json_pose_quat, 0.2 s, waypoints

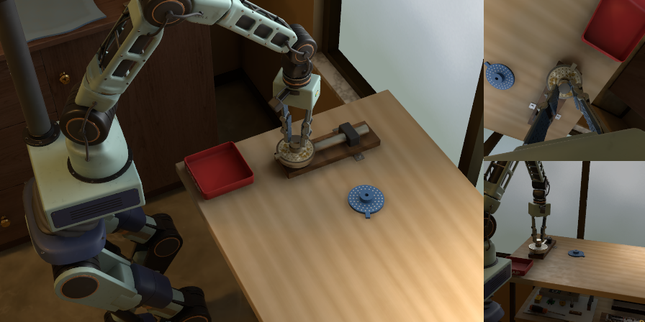R 491 -59 899, 1 0 -100, -74 67 0, 28. Camera -55 -1313 2273, 21 65 -73, 94 -34 -4
{"arm": {"position": [0.491, -0.059, 0.899], "rotation": [0.004, -0.405, 0.914, 0.000], "gripper": 0.028}}

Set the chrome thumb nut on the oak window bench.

{"arm": {"position": [0.490, -0.060, 0.899], "rotation": [0.001, -0.619, 0.786, -0.002], "gripper": 0.024}}
